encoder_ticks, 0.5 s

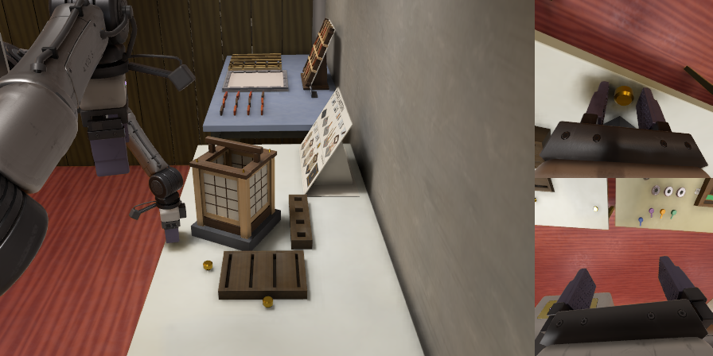R joints 109 57 -74 134 121 -105 77, 319 -227 590, 0 0 -100, 9 -100 0, 94. L joints 40 66 -95 93 60 -43 47, 326 445 22, -1 0 -100, -9 100 0, 43. Torso joints 476. Base. Camera 435 -863 854, 12 88 -45, 99 -15 -2
3288,2697,1205,3577,3420,859,2929,94,2506,2803,965,3109,2725,1563,2578,43,476,0,0,2048

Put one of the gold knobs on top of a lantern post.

3288,2697,1205,3577,3419,859,2929,94,2503,2798,965,3101,2725,1567,2577,16,476,0,0,2048
